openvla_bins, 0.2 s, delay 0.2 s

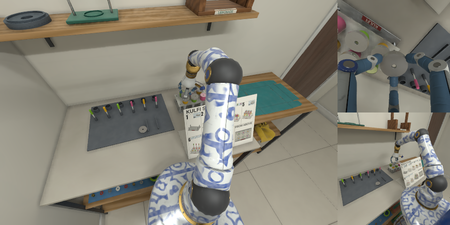R 105 -114 860, -10 59 80, -94 20 -26, 47, tips 0 -32 146, 28 17 147, -27 15 147. Base. Head -14 50. Camera 764, 0 -64 -77

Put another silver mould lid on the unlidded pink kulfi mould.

161 112 136 130 122 124 58 128 128 128 128 128 128 128 128 128 128 128 128 128 128
